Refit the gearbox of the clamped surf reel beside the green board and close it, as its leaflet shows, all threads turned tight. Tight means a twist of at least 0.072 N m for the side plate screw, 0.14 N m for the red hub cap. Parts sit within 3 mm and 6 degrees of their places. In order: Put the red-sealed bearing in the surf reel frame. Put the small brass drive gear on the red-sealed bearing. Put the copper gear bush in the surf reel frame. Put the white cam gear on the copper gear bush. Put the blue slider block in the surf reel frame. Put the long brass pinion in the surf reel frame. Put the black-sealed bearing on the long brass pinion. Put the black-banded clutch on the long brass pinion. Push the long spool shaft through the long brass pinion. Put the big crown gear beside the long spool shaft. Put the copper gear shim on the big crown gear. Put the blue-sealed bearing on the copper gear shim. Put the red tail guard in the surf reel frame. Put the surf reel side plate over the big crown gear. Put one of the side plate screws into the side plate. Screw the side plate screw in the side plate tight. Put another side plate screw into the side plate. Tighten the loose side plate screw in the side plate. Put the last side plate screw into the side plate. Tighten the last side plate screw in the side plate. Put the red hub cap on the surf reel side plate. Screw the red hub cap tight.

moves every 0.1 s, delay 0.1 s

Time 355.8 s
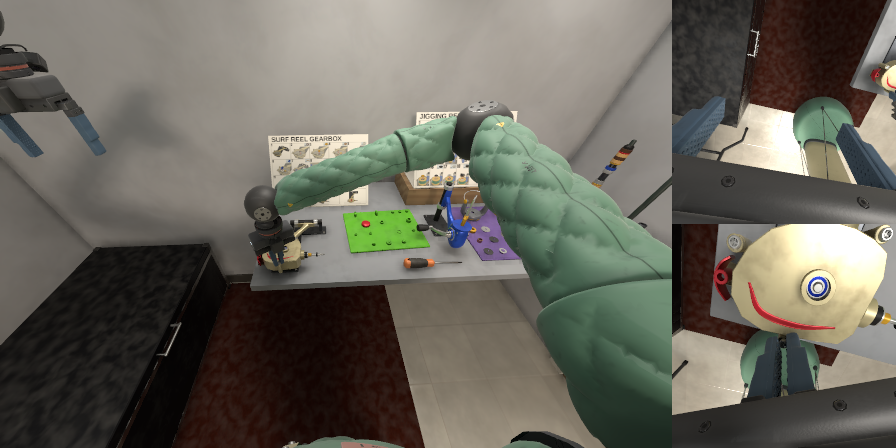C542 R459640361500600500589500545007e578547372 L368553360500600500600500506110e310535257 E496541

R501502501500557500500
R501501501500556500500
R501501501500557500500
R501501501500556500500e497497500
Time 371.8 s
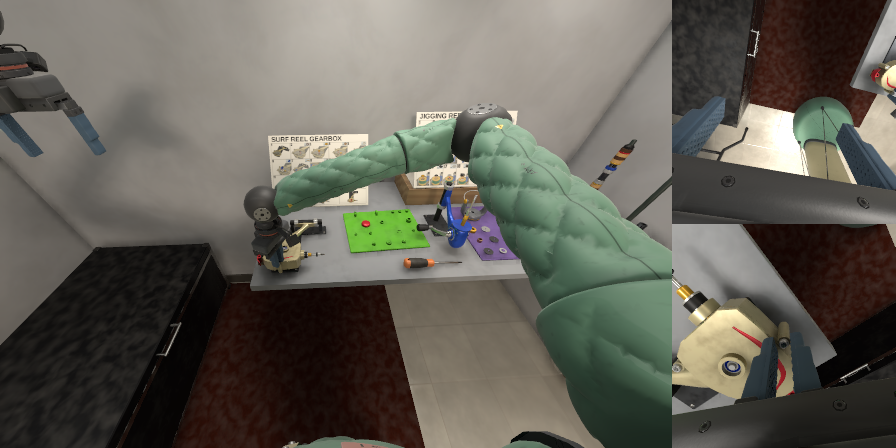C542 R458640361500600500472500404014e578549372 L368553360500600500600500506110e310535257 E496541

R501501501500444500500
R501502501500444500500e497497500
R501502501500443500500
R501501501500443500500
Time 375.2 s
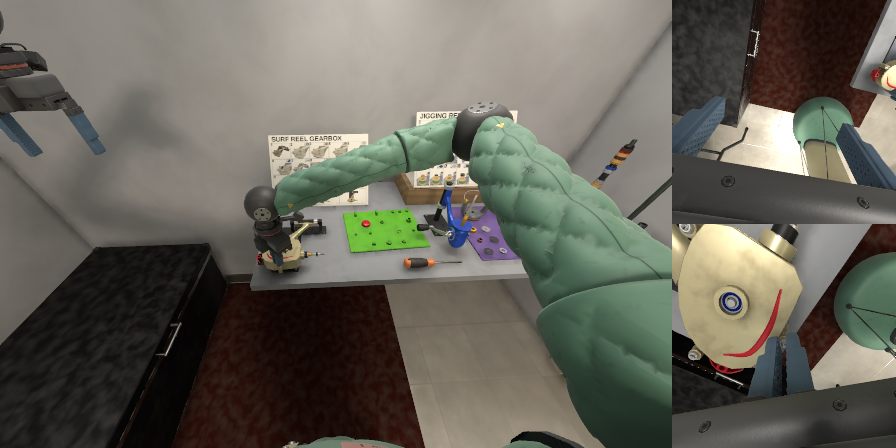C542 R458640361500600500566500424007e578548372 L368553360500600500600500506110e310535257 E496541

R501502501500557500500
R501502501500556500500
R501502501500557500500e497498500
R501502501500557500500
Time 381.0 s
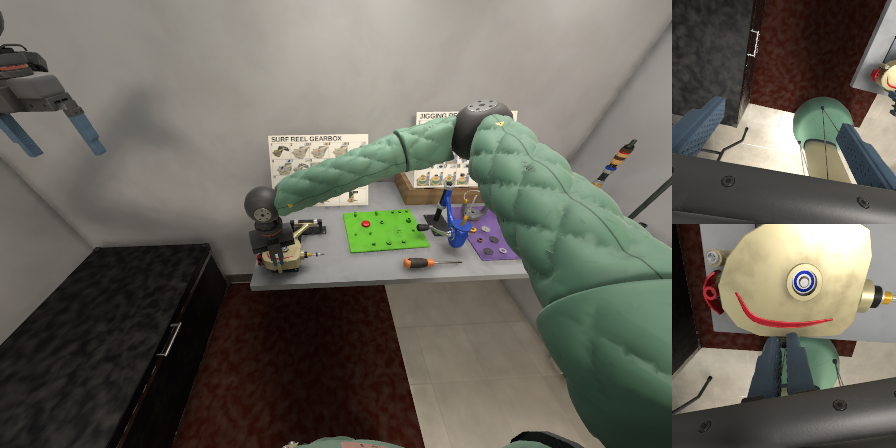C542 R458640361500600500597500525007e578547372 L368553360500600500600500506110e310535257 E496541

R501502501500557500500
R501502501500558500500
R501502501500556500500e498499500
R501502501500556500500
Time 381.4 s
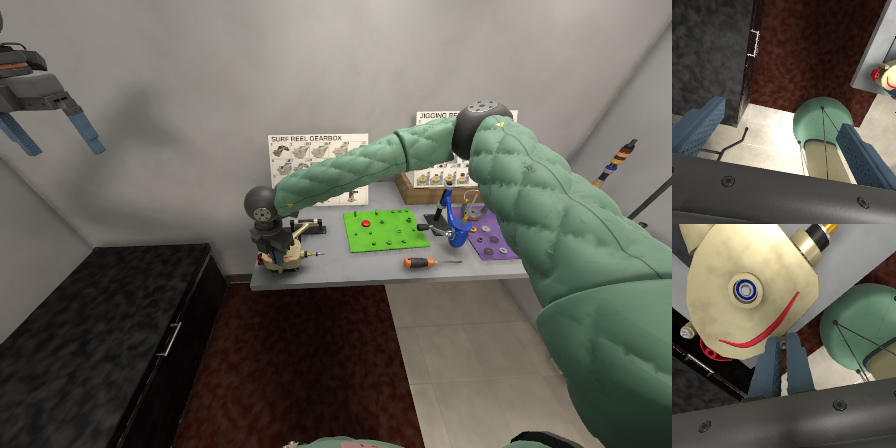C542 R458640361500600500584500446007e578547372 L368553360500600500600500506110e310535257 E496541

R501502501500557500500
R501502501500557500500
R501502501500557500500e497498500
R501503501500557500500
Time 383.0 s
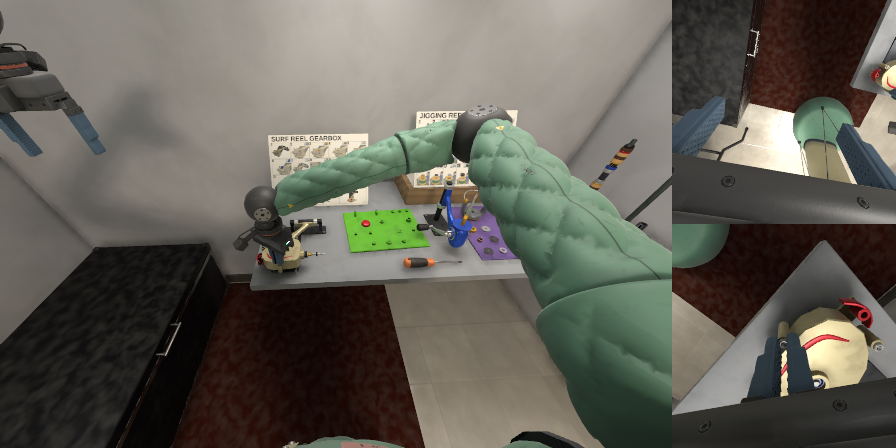C542 R458640361500600500420500561007e578549372 L368553360500600500600500506110e310535258 E496541

R501502501500535500507
R501501501500514500500
hold
hold
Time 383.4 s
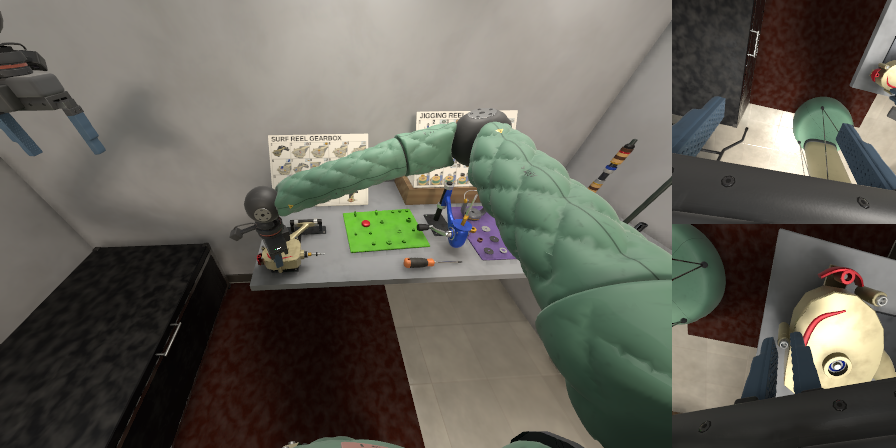C542 R458640361500600500452500588014e579551372 L368553360500600500600500506110e310535257 E496541

hold
R501494501500498500500
R502488502500495500500
R509488508500485500500e507486498
R519492517500475500500
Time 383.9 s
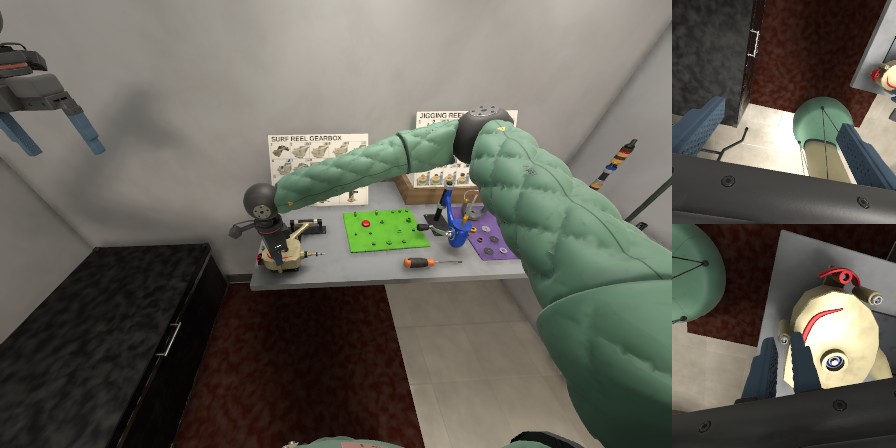C542 R459637361500600500449500586014e579549372 L368553360500600500600500506110e310535257 E496541

R531496527500470500500
R540500534500469500533
R545502538500466500500
R545503538499462500500e540499490
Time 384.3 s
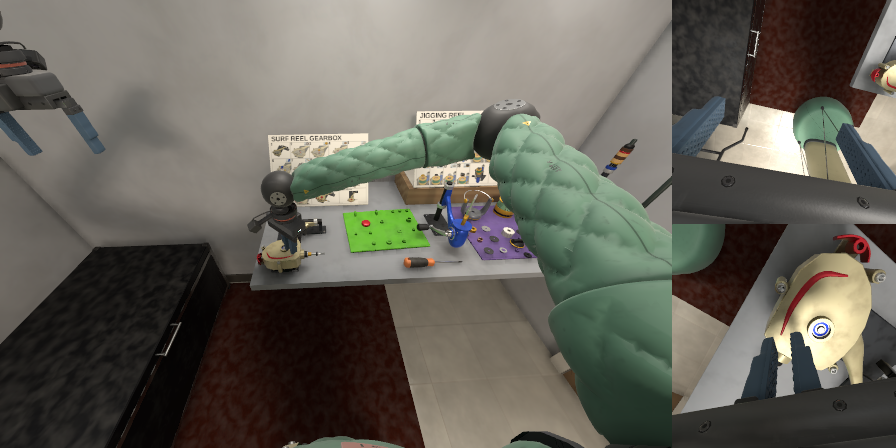C542 R470635370500600500420500560016e591547370 L368552360500600500600500506110e310534258 E496541

R545503539500460500500e538497489
R544503538500460500500e537496488
R545503539500459500500
R545502539500459500500
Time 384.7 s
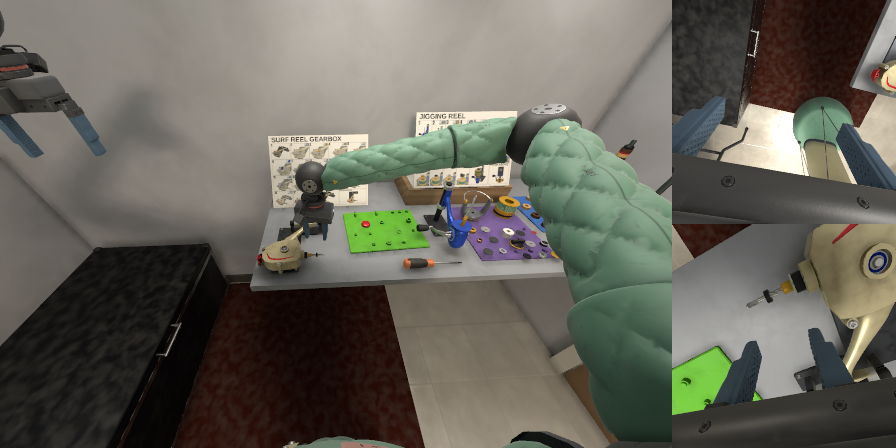C542 R488636386500600500400500509047e607547365 L368553360500600500600500506110e309535257 E496541

R545502539500460500500
R546503539500459500500
R545503538500460500500e525498488
R544503538501460500500
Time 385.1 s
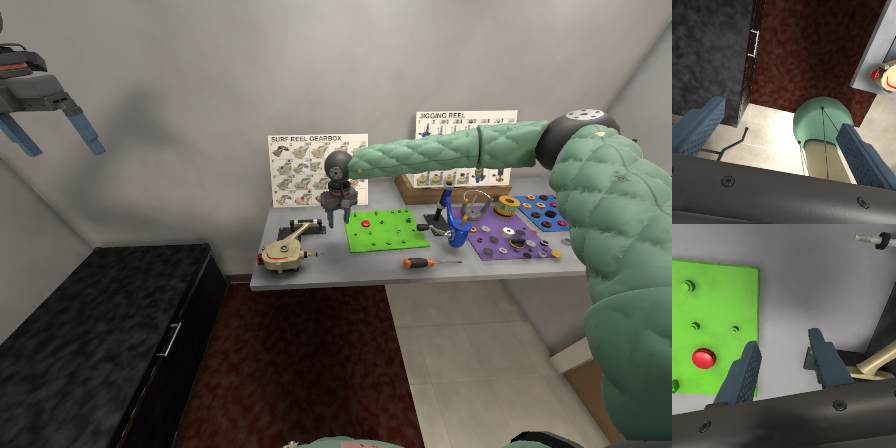C542 R507636401500600499412500453047e620549360 L368553360500600500600500506110e309535257 E496541

R545505539501458500500
R543510537500458500500
R536520531500457500500
R527530523500458500500e508514496
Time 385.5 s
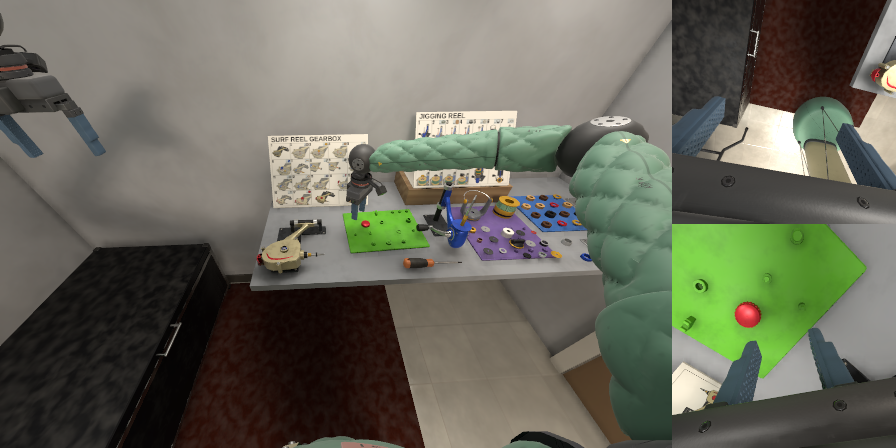C542 R525638416500600500452500412047e629551356 L368553360500600500600500506110e309535257 E496541

R515533513500468500500e501512500
R506528505500481500500
R501516502501492500500
hold
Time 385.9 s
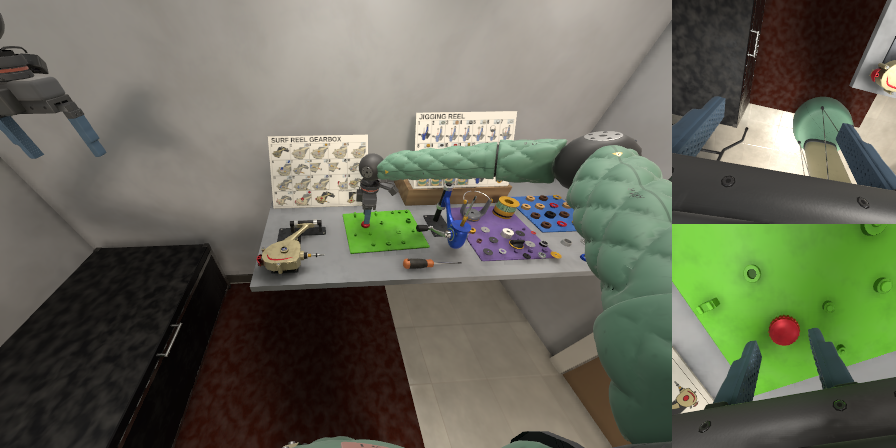C542 R532649422500600499495499400047e630557355 L368554360500600500600500506110e309535257 E496541

R500502501
hold
hold
hold
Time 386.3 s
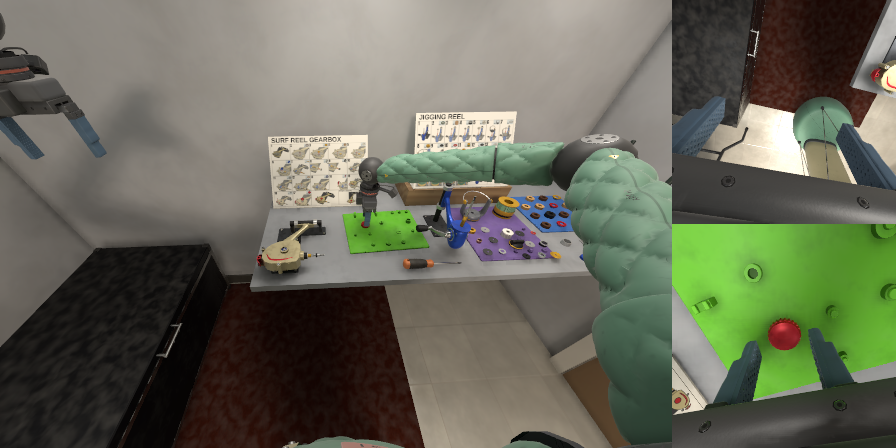C542 R532651422500600500498500400047e630558355 L368554360500600500600500506110e309535257 E496541

R501507501
R501513500
R500516500
R500514501
R501510501
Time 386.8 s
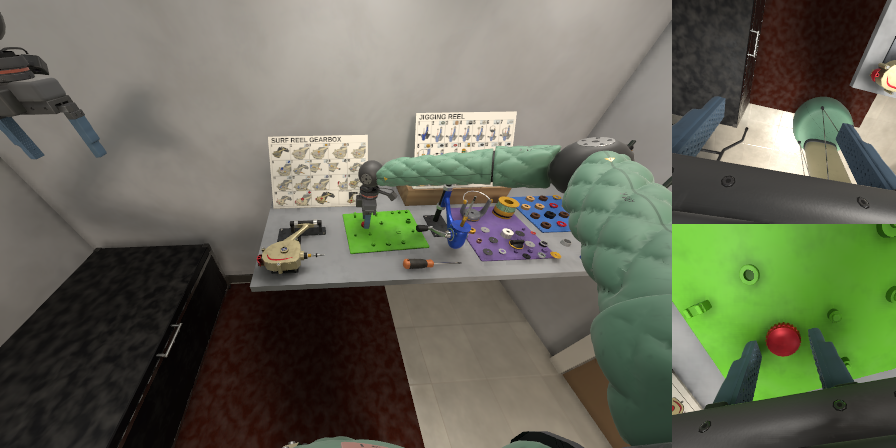C542 R532655422500600500498500400047e629560355 L368554360500600500600500506110e309535257 E496541

hold
hold
R501502501500500500460
R500502501500500500460
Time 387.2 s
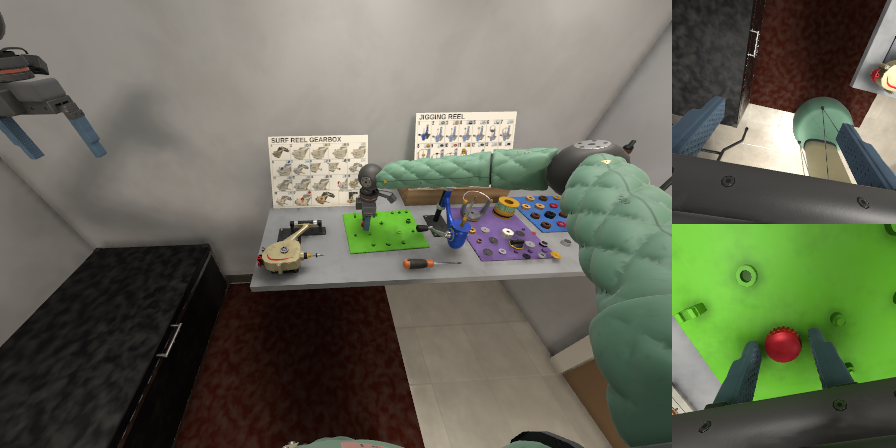C542 R532657422500600500498500400047e629561355 L368554360500600500600500506110e309535257 E496541

R500502501499500500460
R501502501499500500490
R501502501500500500490
R501502501500500500490
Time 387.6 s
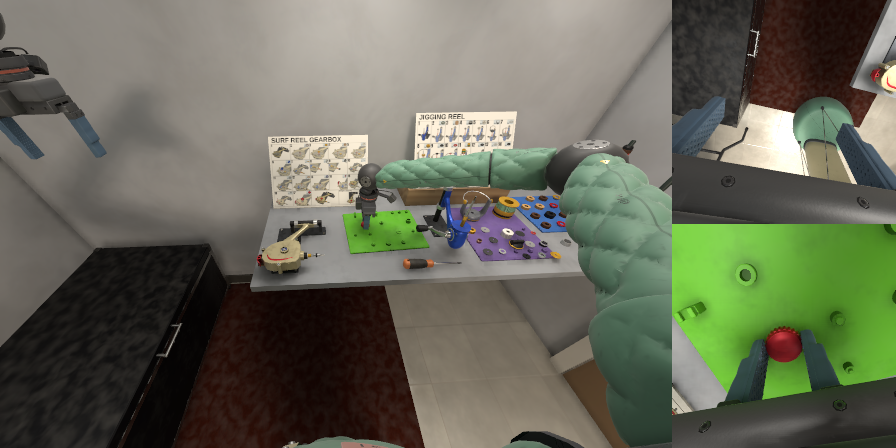C542 R532657422500600500498500400034e629561356 L368554360500600500600500506110e309535257 E496541

hold
hold
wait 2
R500491501500494501500
R498480500500486501500
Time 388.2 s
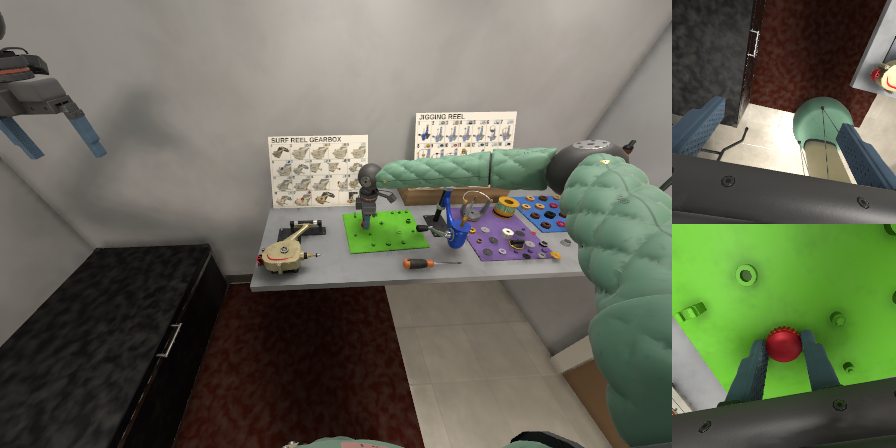C542 R532656422500600500498500400033e629561356 L368554360500600500600500506110e309535257 E496541

R490473494500472500500
R479474486500459500500e495482503 Le500501497
R466479478500452500500
R458487472500451500500
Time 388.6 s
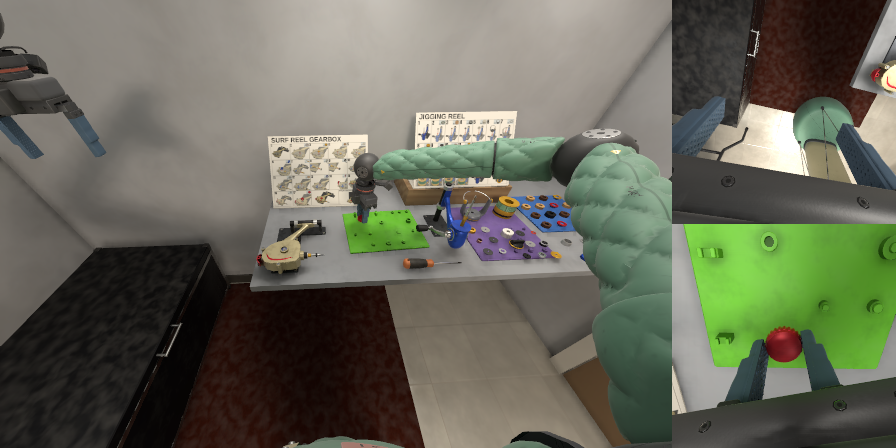C542 R525644418500600500542500409033e628555356 L368553360500600500600500506110e309534257 E496541

R454492470500451500500
R454494469499450500500e475492512
R453495469499449500500
R452494469500449500500
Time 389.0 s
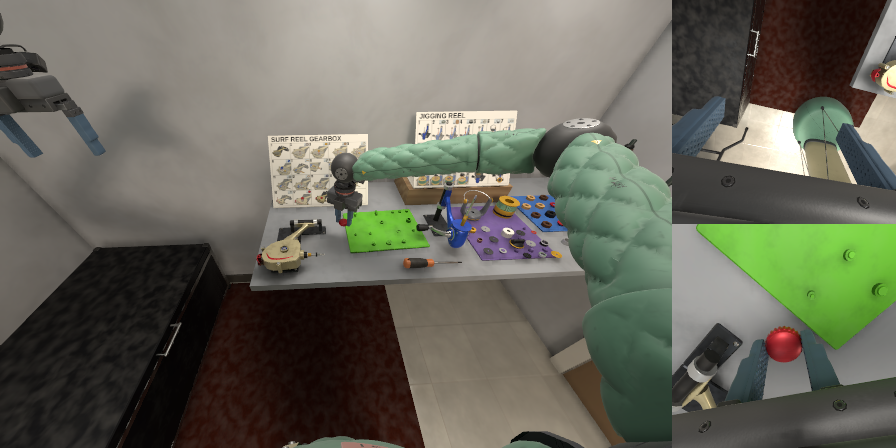C542 R507640406500600500591500458033e620552360 L368553360500600500600500506110e309534257 E496541

R452494468500449500500
R454493469500451500500e467494512
R453494468500449500500e464494512
R453494469499450500500e463493511
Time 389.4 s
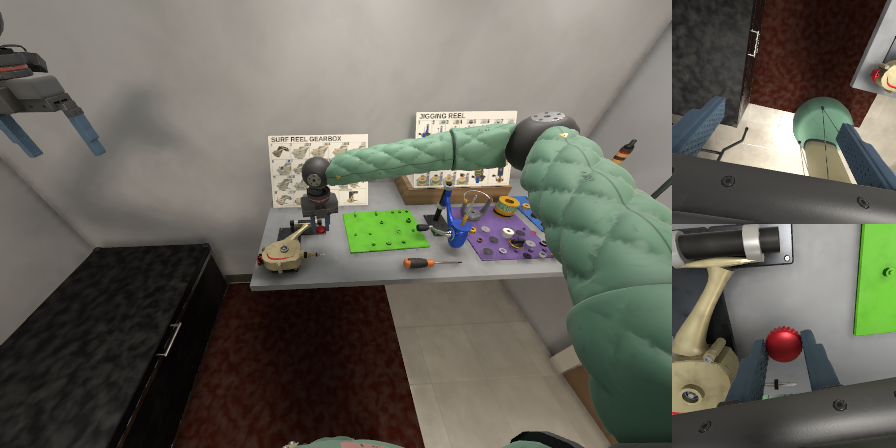C542 R487637392500600501596499529033e607551366 L368553360500600500600500506110e309534257 E496541

R454495470499454500500e462495510
R455495471500457501500e461495509
R460498474500459501500e463500508
R469502480500463500500e470501506
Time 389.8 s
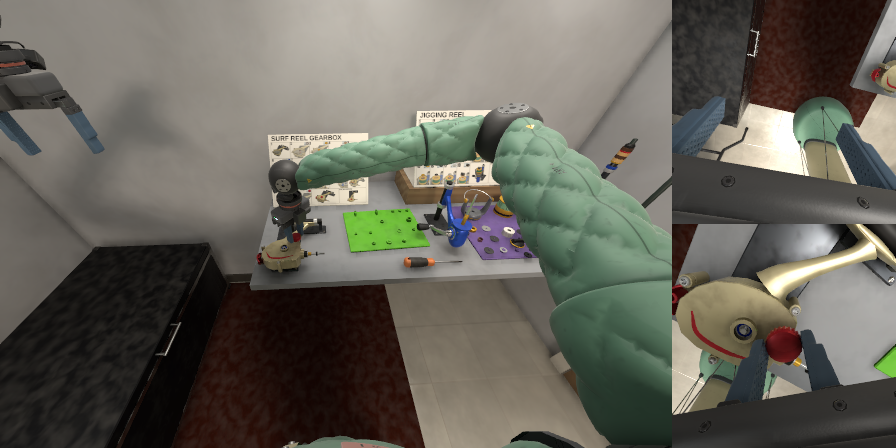C542 R467633380500600500557500582033e591548370 L368553360500600500600500506110e310534257 E496541

R483509489500473500500
R494513496500484501500
R500509500500493501500
hold
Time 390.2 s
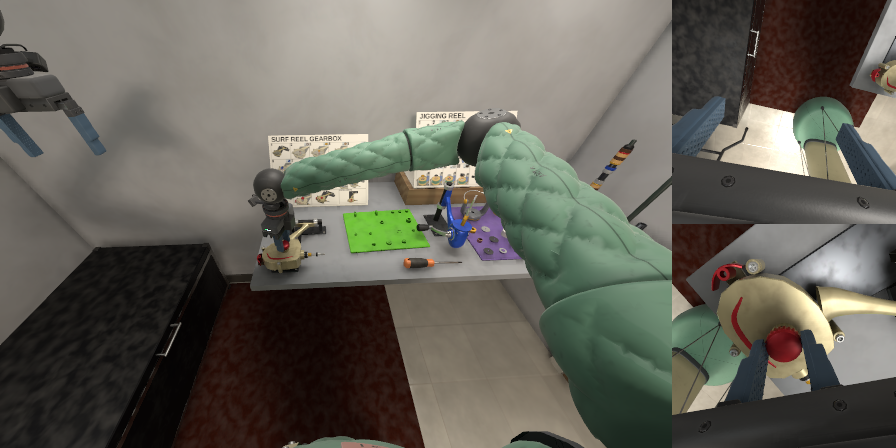C542 R461637375499600500527500596033e583551372 L368553360500600500600500506110e310534257 E496541

R501502501
hold
hold
hold
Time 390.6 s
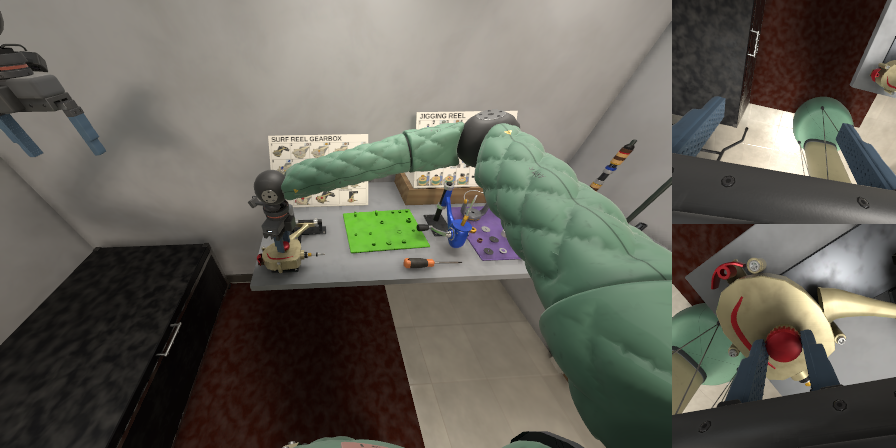C542 R461637375499600501526500597033e583552372 L368553360500600500600500506110e310534257 E496541

R501504501
R501506501499500500500
R500507501
R500507501
R501506501
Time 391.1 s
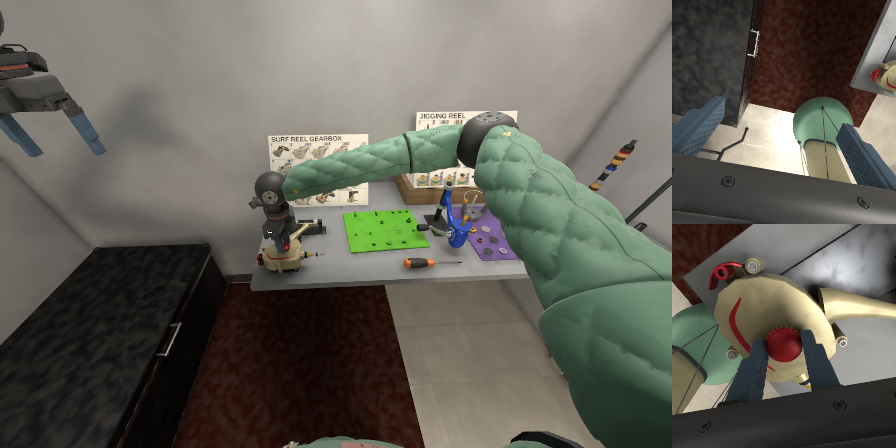C542 R461639375499600500526500597033e583553372 L368553360500600500600500506110e310534257 E496541

hold
hold
R501503501500522499500
R501503501500545499500
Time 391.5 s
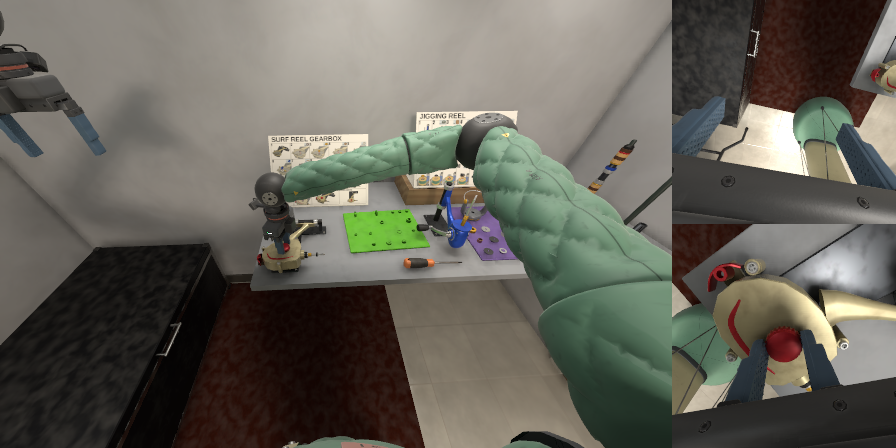C542 R461639375499600500528500596033e583553372 L368553360500600500600500506110e310534257 E496541

R501503501500556500500e498498500
R501503501500557500500
R501503501500557500500
R501503501500557500500
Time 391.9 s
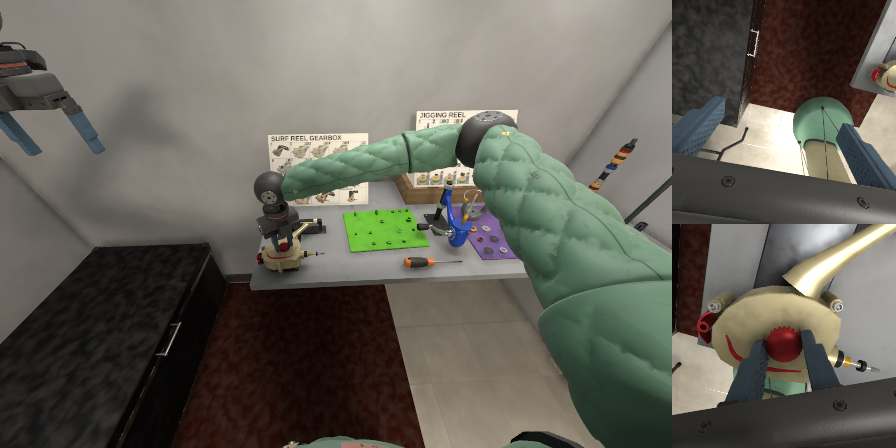C542 R461639375500600500587500549033e582552372 L368552360500600500600500506110e310534257 E496541

R501503501500557500500e498498501
R501503501500556500500 Le499502498
R501503501500557500500e498498500
R501503501500556500500
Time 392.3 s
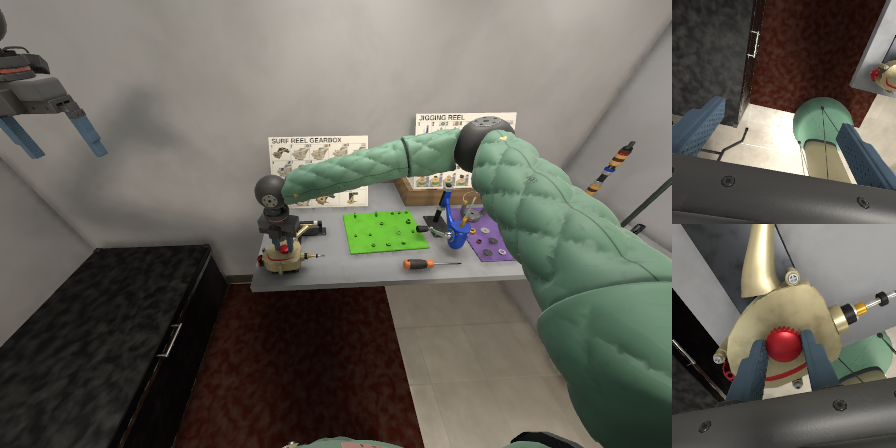C542 R460640375500600500596500471033e582554372 L368554360500600500600500506110e309534257 E496541

R501503501500556500500
R500503501500556500500
R500503501500558500500e498499501
R500502501500558500500
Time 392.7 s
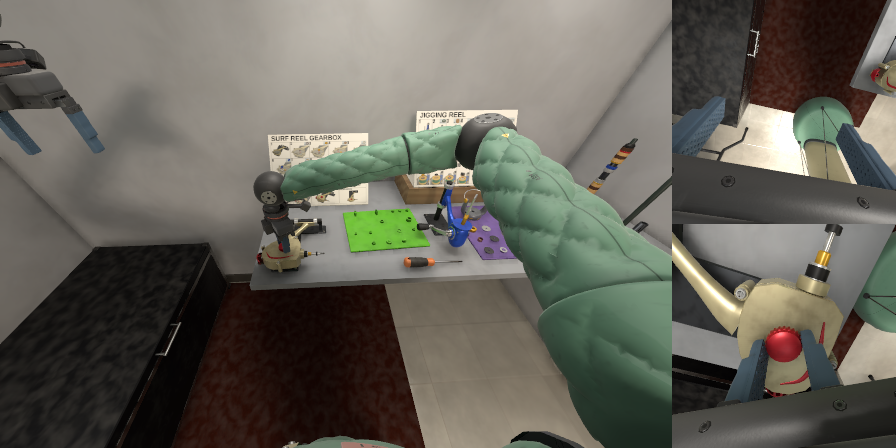C542 R460639375500600500546500411033e582553372 L368552360500600500600500506110e309534258 E496541

R500502501500557500500
R500502501500556500500e500500500
R501502501500556500500
R500502501500556500500
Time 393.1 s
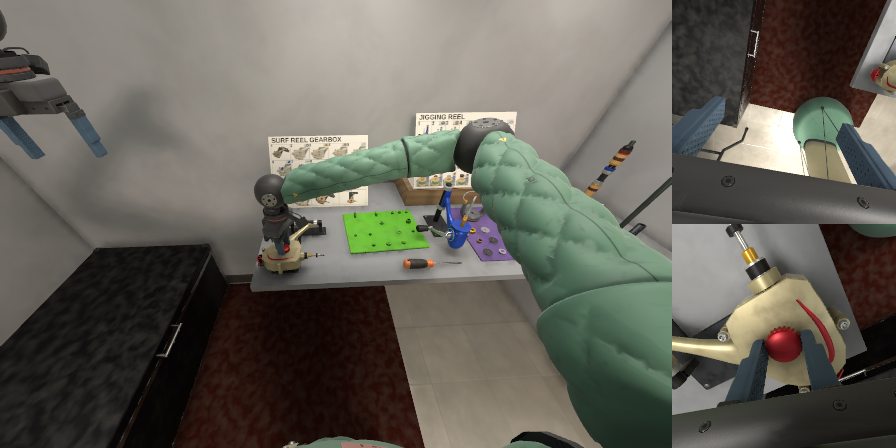C542 R460640375500600500467500406033e582555372 L368553360500600500600500506110e309534257 E496541

R500502501500556500500e500498500
R500502501500557500500 Le499500496
R500502501500557500500
R501502501500557500500
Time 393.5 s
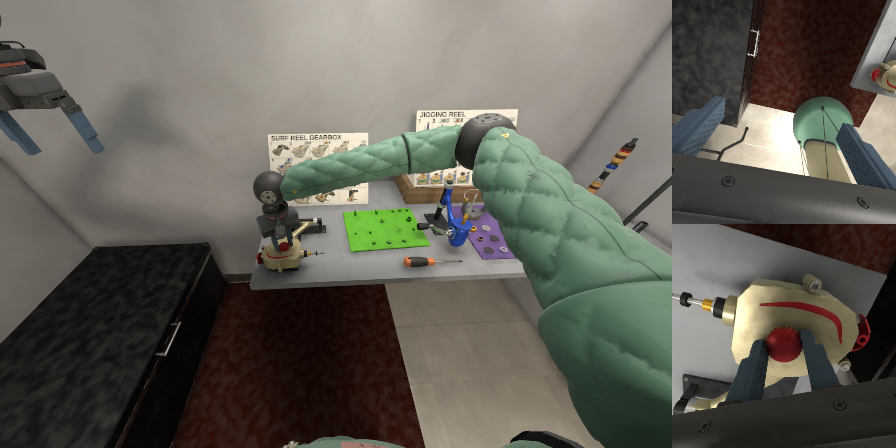C542 R461639375500600500409500458033e582554372 L368553360500600500600500506110e310535257 E496541

R501502502500557500500
R501502502500557500500
R501502501500556500500
R501502501500556500500
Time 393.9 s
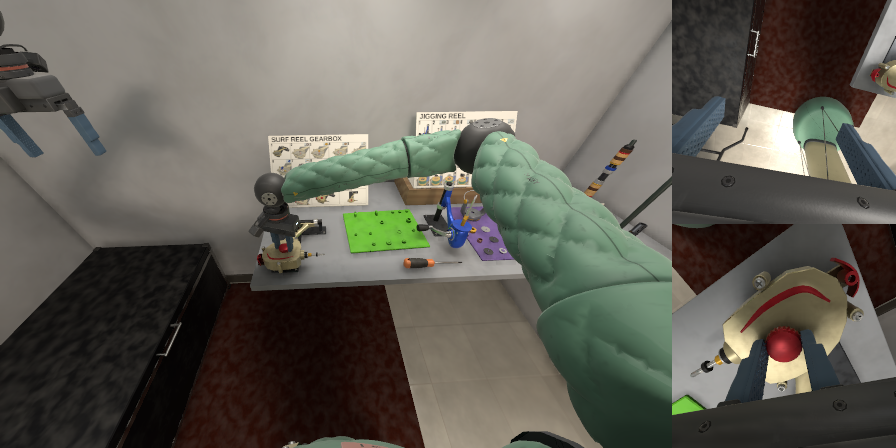C542 R461640375500600500407500536033e583556372 L368553360500600500600500506110e310535257 E496541

R501502501500558500500e499499500
R501502501500556500500
R501502501500535500510
R501502501500494500509
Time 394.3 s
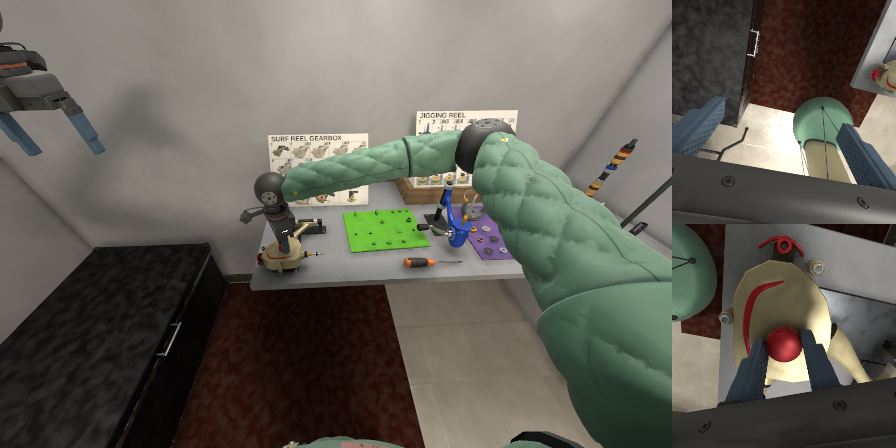C542 R461639375500600500460500592033e583556372 L368553360500600500600500506110e310534257 E496541

R501502501500459500500
R501502501500445500500e497495501
R500501501500442500500 Le499501497
R500501501500443500500e497494500
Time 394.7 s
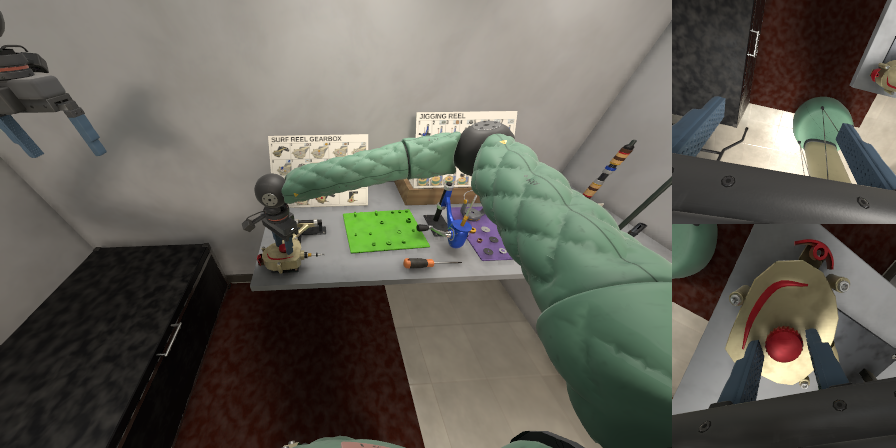C542 R461641375500600500418500558042e583558372 L368554360500600500600500506110e310536257 E496541

R501504501500444500500 Le499507496
R500499502500443500500
R501499501500444501500
R502505500500442500500
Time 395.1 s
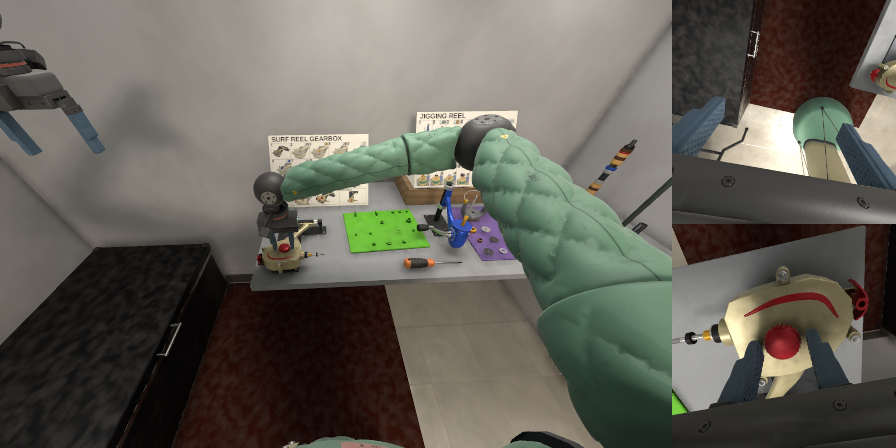C542 R460639375500600500402500481042e582554372 L368553360500600500600500506110e310534257 E496541

R501502501500443500500
R500501501500443500500
R501501501499444500500
R501501501500443500500e498495500
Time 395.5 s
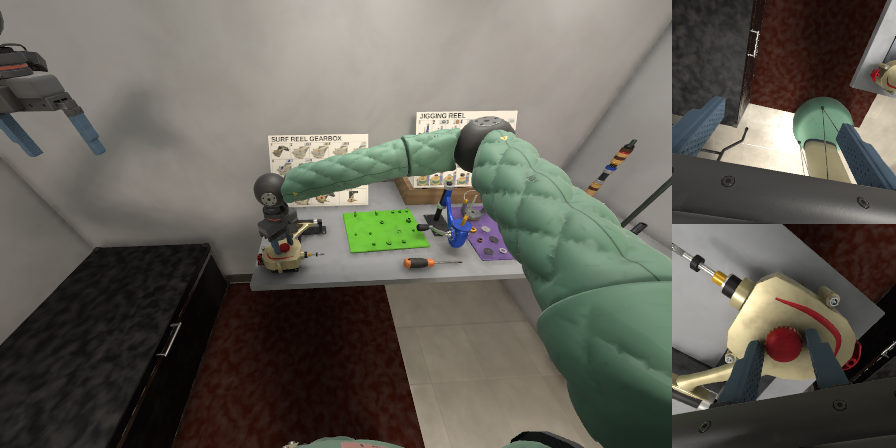C542 R461640375500600500446500416042e582555372 L368553360500600500600500506110e310534257 E496541

R501502501500443501500
R501502501500444501500
R501501501500443500500e498495500
R501501501500443500500
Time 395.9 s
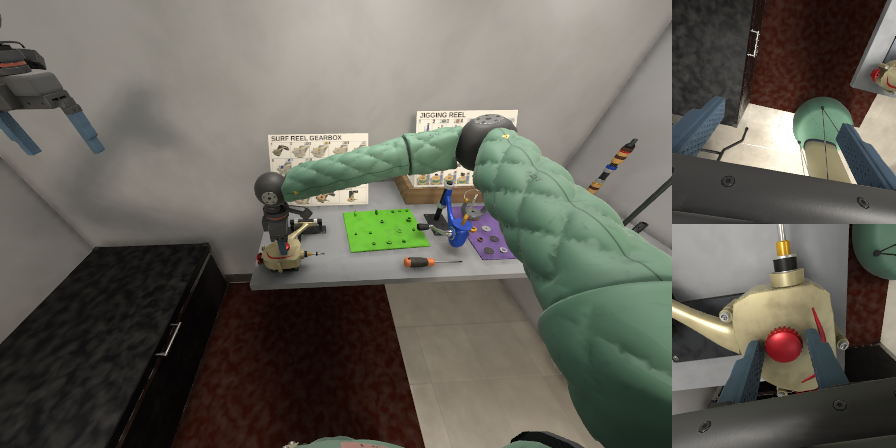C542 R461639375500600500524500403042e583554372 L368552360500600500600500506110e310534257 E496541

R500501501500443500500
R501502501499443500500
R501502501500443500500e497497501
R501502501500443500500
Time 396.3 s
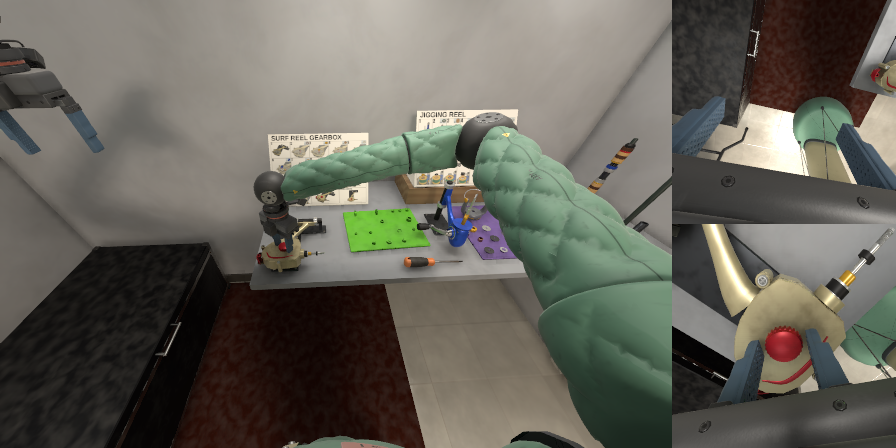C542 R461639375500600500587500450042e582553372 L368552360500600500600500506110e310534257 E496541

R500501501500442500500
R501504501500443500500
R501501501500444500500
R501501501500443500500e498495500
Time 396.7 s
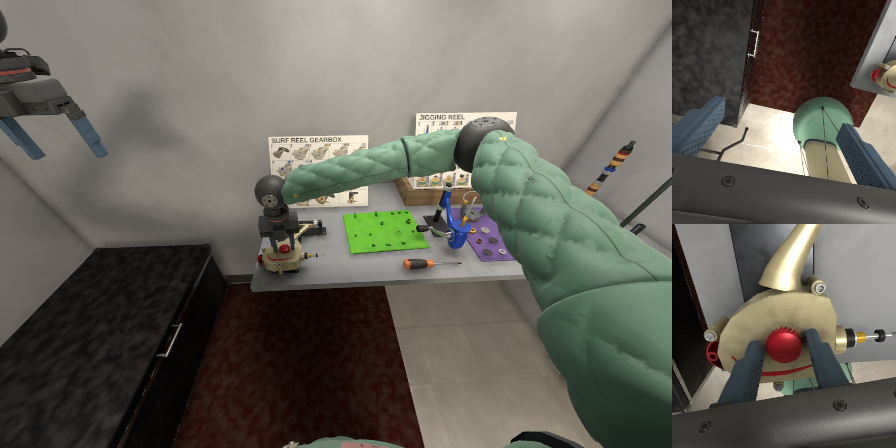C542 R461641375500600500596500529042e582555372 L368554360500600500600500506110e309535257 E496541

R501501501500444500500
R500501501500443500500
R500500501500444500500
R501502501500461500500
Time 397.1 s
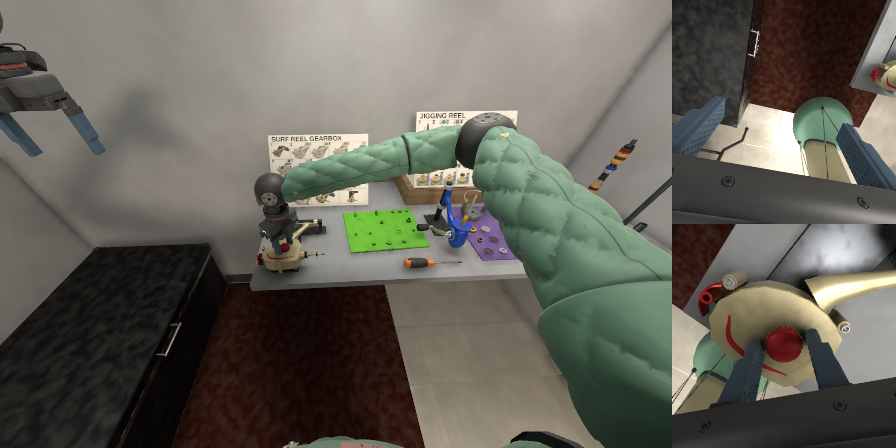C542 R460640375500600500545500589042e582553372 L368553360500600500600500506110e310535257 E496541

R501502501500483500500
hold
hold
R501501502500523500460e498496500
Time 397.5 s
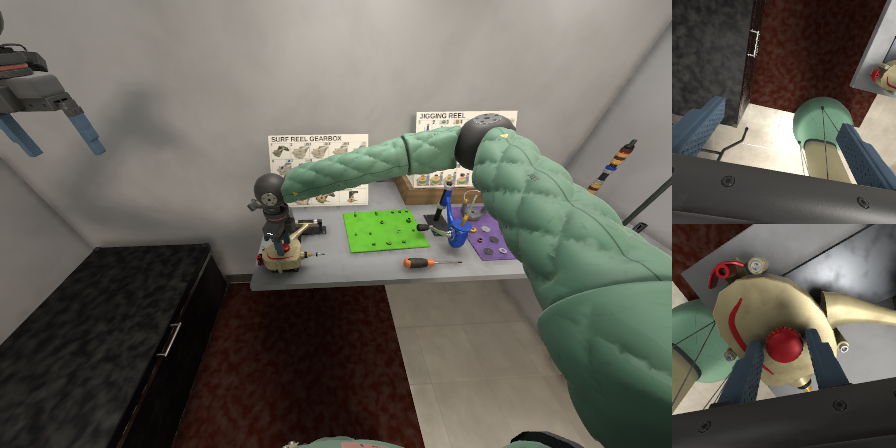C542 R460640375500600500522500598042e582554372 L368553360500600500600500506110e310535257 E496541

R501501502499545500460
R501501501499556500461
R501501501500557500500e500497500
R501501501500558500500
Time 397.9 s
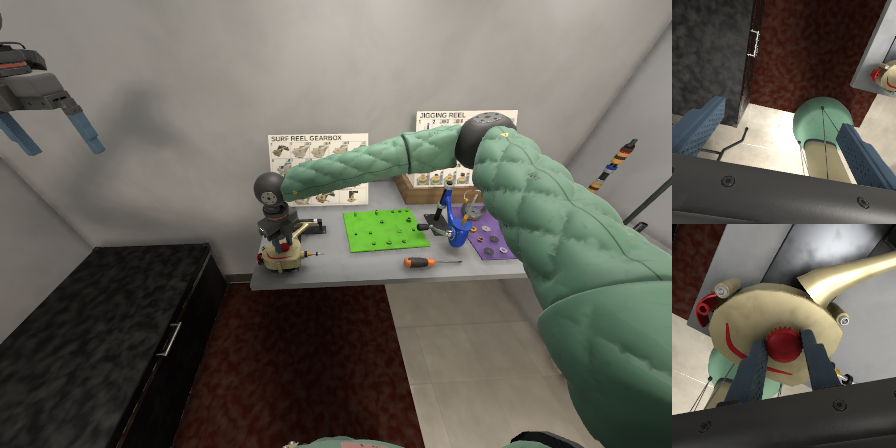C542 R461639375500600500573500568034e582553372 L368552360500600500600500506110e310534257 E496541

R501501501500557500500
R501501501500556500500
R501501501500556500500e500497500
R501501501500557500500
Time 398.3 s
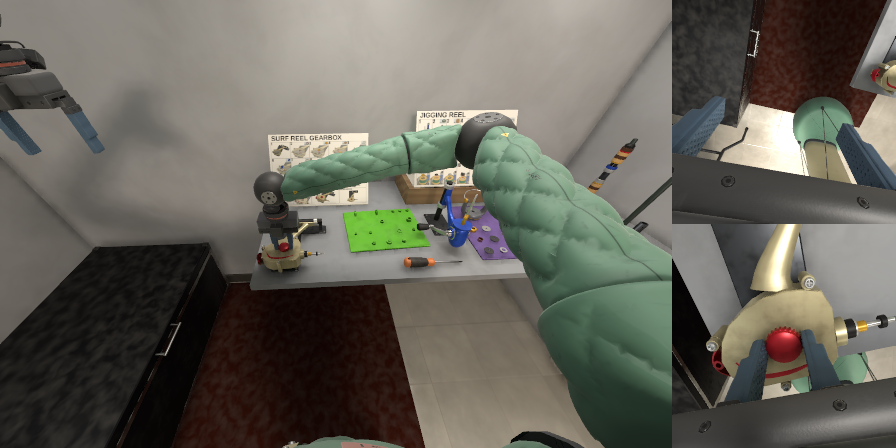C542 R461639375500600500600500494034e582553372 L368552360500600500600500506110e310534257 E496541

R501501501500558500500
R501501501500556500500
R501501501500558500500
R501501501500557500500e498497501
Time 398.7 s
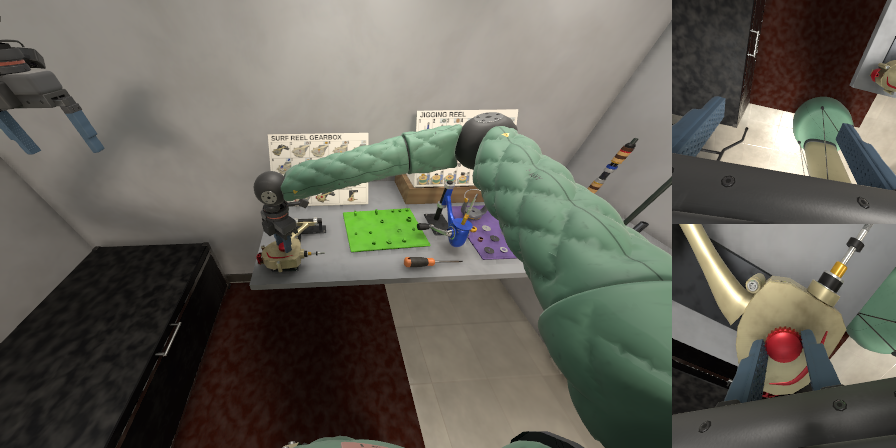C542 R461639375500600500564500423034e582553372 L368552360500600500600500506110e310534257 E496541

R501501501500557500500
R501501501500557500500
R501501501500557500500e499501500
R501501501500557500500
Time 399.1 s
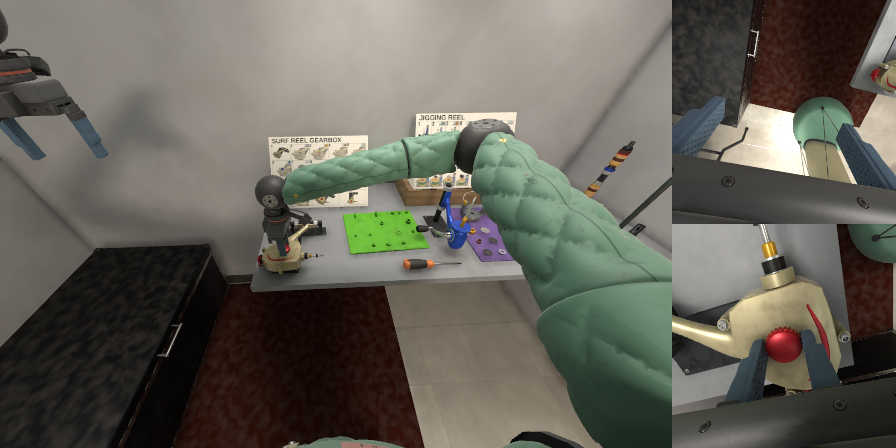C542 R461641375500600500488500401034e583556372 L368555360500600500600500506110e309535257 E496541

R501501501500556500500e499499500
R501501501500557500500
R501501502500557500500e498497500
R501501502500557500500
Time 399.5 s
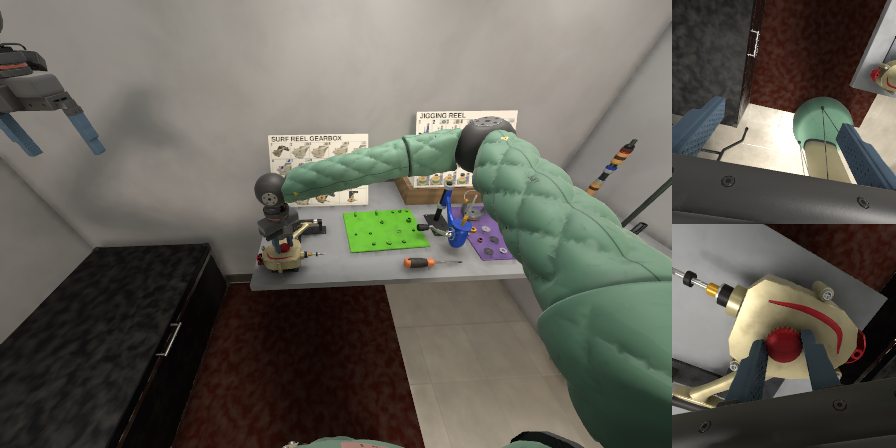C542 R461640375500600500420500440034e583555372 L368553360500600500600500506110e310534257 E496541

R501501502500556500500
R501501502500556500500
R501501502500557500500
R501501502500558500500e498498501
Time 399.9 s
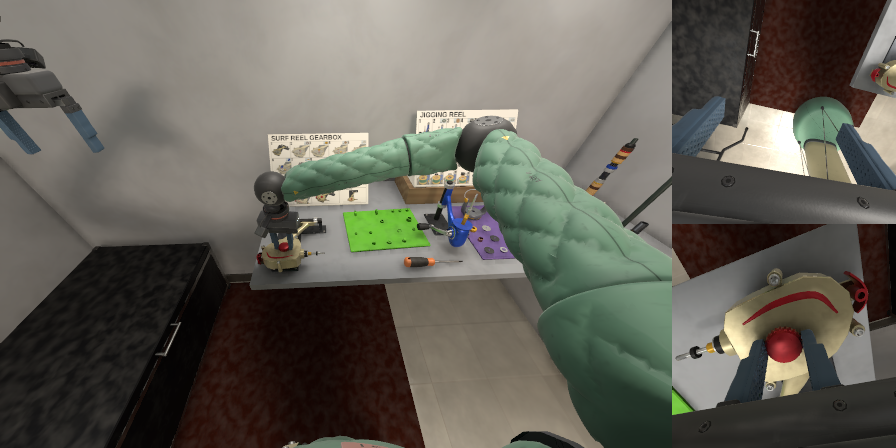C542 R461639375500600500401500517034e583555372 L368552360500600500600500506110e310534258 E496541

R501501502500557500500
R501501502500557500500
R501501502500557500500e499500500
R501501502500537500510
